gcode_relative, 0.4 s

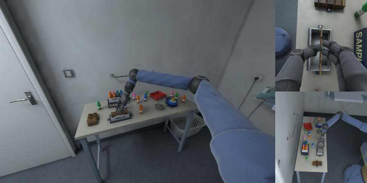R 827 -94 82, 8 42 -90, 100 -4 7, 0, tips 0 -10 176, 15 10 178, -15 10 177. Base. Head -19 26. Camera 144 -36 598, 85 -29 -44, -33 -94 0

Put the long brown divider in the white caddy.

G91 G1 X0.1 Y0.2 Z-9.8 A0.0 B0.0 C0.0 S0.2
